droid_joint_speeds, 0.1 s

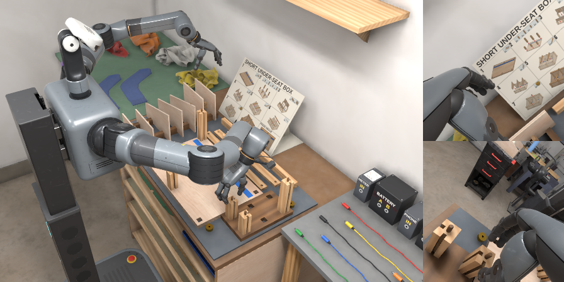R joints 74 84 -86 111 117 -99 -141, 412 -345 134, 0 0 -100, -100 0 0, 47, tips 17 15 124, 26 78 125, 6 78 125, -13 40 66. L joints 77 71 -66 73 -95 59 -164, 694 268 289, 0 1 -100, -100 10 0, 96, tips 17 13 122, 29 -106 123, 6 -107 125, -18 -107 121. Torso joints 708. Base. Camera -204 -1165 1196, 42 66 -62, 84 -54 1

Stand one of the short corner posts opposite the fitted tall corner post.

[0.11, -0.15, -0.38, -0.10, -0.07, 0.27, -0.08, 0.51, 0.000, 0.000, 0.000, 0.000, 0.000, 0.000, 0.000, 0.000, 0.000, 0.000, 0.000, 0.000, -0.01, 0.01, 0.00, 0.01, 0.00, -0.02, 0.00, 0.00, 0.000, 0.000, 0.000, 0.000, 0.000, 0.000, 0.000, 0.000, 0.000, 0.000, 0.000, 0.000, 0.007, 0.000, 0.000, 0.00]
